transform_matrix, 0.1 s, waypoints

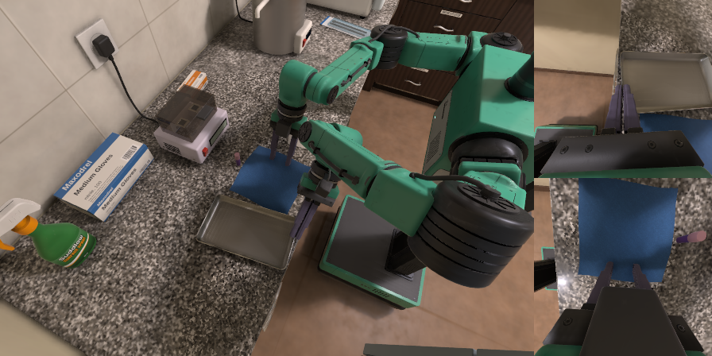R 469 168 877, 1 27 -96, 100 -3 0, 36. L 349 353 888, 8 65 -75, 97 11 19, 2. Camera 323 575 1485, 22 -47 -86, -91 -42 0
right matrix: 0.030 1.000 0.008 0.469 0.962 -0.031 0.270 0.168 0.270 -0.001 -0.963 0.877; gripper: 0.036
left matrix: -0.208 0.975 0.078 0.349 0.748 0.107 0.655 0.353 0.630 0.195 -0.752 0.888; gripper: 0.002

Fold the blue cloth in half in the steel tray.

right matrix: 0.033 0.999 0.012 0.468 0.962 -0.035 0.271 0.168 0.272 0.003 -0.962 0.876
left matrix: -0.206 0.975 0.079 0.349 0.751 0.106 0.652 0.354 0.627 0.194 -0.754 0.887; gripper: 0.000
